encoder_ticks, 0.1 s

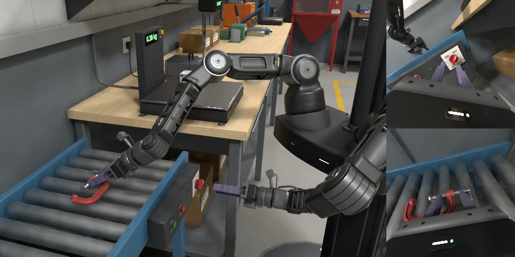R joints 17 72 17 67 55 -51 118, 773 -357 817, 61 -55 -56, -67 -74 0, 50. L joints 24 105 18 109 123 68 -96, 397 -182 760, 62 -78 -7, -60 -42 -68, 32. Torso joints 589. Camera 969 706 1451, -43 -81 -40, -88 47 0
2245,2871,2242,2805,2675,1462,3386,50,2322,3238,2248,3283,3442,2821,954,32,589

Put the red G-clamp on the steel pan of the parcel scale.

2245,2872,2242,2804,2676,1463,3385,10,2322,3238,2248,3283,3442,2821,954,32,589
